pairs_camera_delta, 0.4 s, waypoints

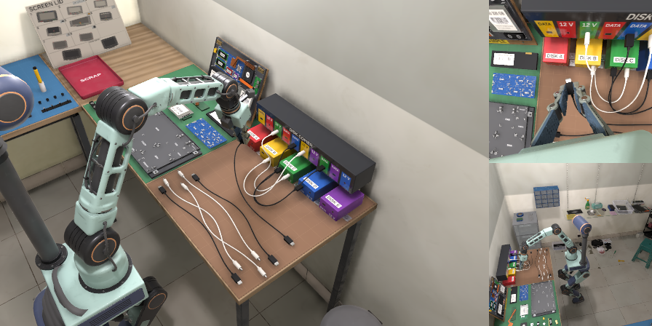R -7 -90 1466, 20 48 85, 83 38 -41, 16. Base. Camera 1082, -1 -72 -69

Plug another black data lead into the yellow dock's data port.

position x=+27 y=+32 z=+43 rotation rx=+0.2 ry=+11.9 rz=+11.5 grip=-16 | base forward=+0 left=+0 turn_left=+0.0
